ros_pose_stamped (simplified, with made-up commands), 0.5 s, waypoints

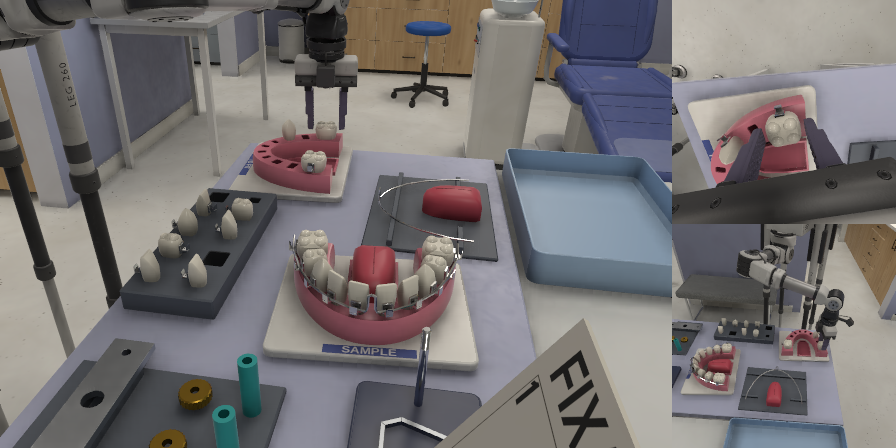R 593 369 75, 0 0 -100, 87 50 0, 48. Base. Camera 1114 -470 414, -44 75 -49, 86 51 1
pose: {position: {x: 0.5933, y: 0.3687, z: 0.0753}, orientation: {x: -0.502, y: -0.865, z: 0.002, w: 0.001}}
gripper: {position: 0.0476}
base: {forward: 0.0000, left: 0.0000, turn_left: 0.000}

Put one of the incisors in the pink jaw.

pose: {position: {x: 0.6037, y: 0.3100, z: 0.1252}, orientation: {x: -0.518, y: -0.856, z: 0.001, w: 0.000}}
gripper: {position: 0.0395}
